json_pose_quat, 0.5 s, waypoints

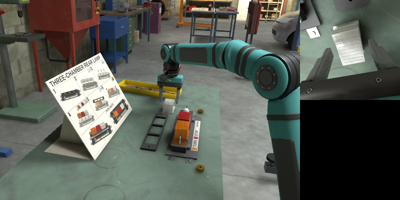R 289 -745 55, 0 0 -100, 91 -41 0, 66. Camera 604 386 546, -18 -90 -39, -98 18 3
{"arm": {"position": [0.289, -0.745, 0.055], "rotation": [0.000, -0.838, -0.545, -0.001], "gripper": 0.066}}

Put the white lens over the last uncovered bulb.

{"arm": {"position": [0.289, -0.745, 0.035], "rotation": [0.001, -0.840, -0.543, -0.001]}}
